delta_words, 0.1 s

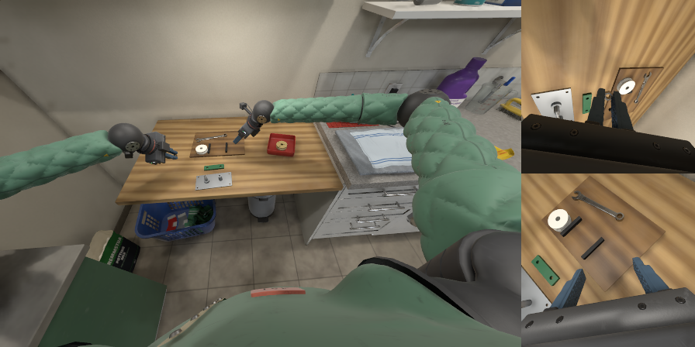R -96 538 689, -53 80 28, 48 1 88, 78. L -367 517 534, 22 84 50, -10 -49 87, 12. Base. Camera 627, 0 77 64, 100 0 0

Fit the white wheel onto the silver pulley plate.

R left 54 down 1 near 5 ccw 6 L right 0 close 12 B500500500
